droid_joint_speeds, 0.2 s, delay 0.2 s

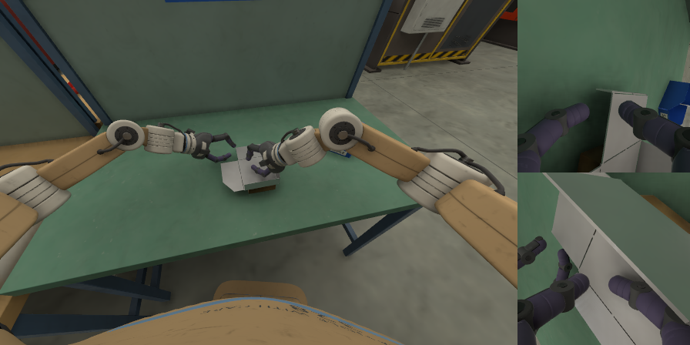R joints 70 11 -68 91 -61 -34 -80, 485 46 62, 44 53 -72, -52 -50 -69, 16, tips 0 -21 146, 0 12 146. L joints 60 38 -58 86 -44 -8 -116, 561 134 47, 50 -64 -58, 36 -46 81, 24, tips 0 21 146, 0 -20 146. Torso joints 463. Base. Head 3 50. Camera 100 5 478, 64 3 -77, 5 -100 0

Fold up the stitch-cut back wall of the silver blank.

[0.00, 0.00, 0.00, 0.00, 0.00, 0.00, 0.00, 0.51, 0.000, 0.000, 0.000, 0.000, 0.014, -0.004, 0.09, -0.23, -0.05, -0.20, -0.03, -0.04, 0.03, 0.80, 0.000, 0.000, 0.000, 0.000, 0.000, 0.000, 0.000, 0.000, 0.000, 0.00, 0.00, 0.00]
